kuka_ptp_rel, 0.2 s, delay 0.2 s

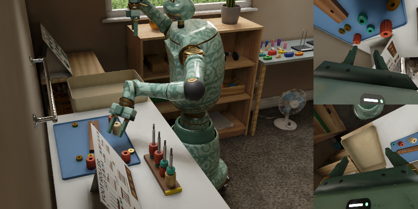R joints 143 31 -82 110 -94 129 -140, 352 -102 411, 1 -1 -100, -1 100 -1, 110. L joints 100 81 -99 120 71 -98 125, 503 495 133, 43 51 -74, -76 65 1, 49. Torso joints 233. Base. Camera 522 1743 933, -14 -87 -47, -99 16 1

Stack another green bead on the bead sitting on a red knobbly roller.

R: PTP_REL {A1 0.08, A2 0.00, A3 0.01, A4 -0.05, A5 0.01, A6 0.07, A7 -0.06}
L: PTP_REL {A1 -1.60, A2 -2.67, A3 -2.70, A4 -2.80, A5 -3.08, A6 2.74, A7 2.30}
